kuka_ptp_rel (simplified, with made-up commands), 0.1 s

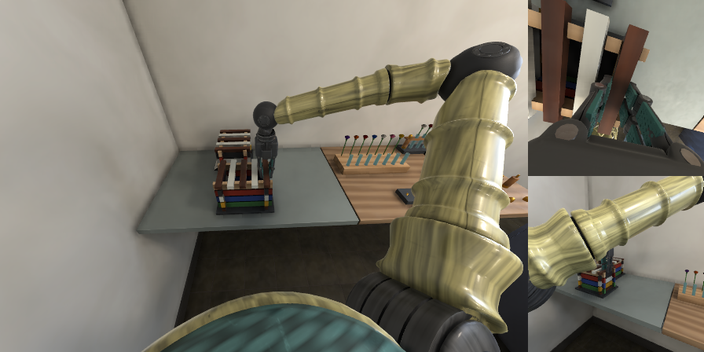R joints 138 54 41 121 110 72 -105, 620 -290 166, 0 0 -100, -40 -92 0, 24. Torso joints 546. Base. Head -26 41. Camera 126 -38 623, 68 -33 -66, -44 -90 0

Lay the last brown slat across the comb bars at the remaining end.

PTP_REL {A1 -0.03, A2 0.12, A3 0.03, A4 -0.01, A5 0.23, A6 0.04, A7 -0.16}
GRIP(33.7)
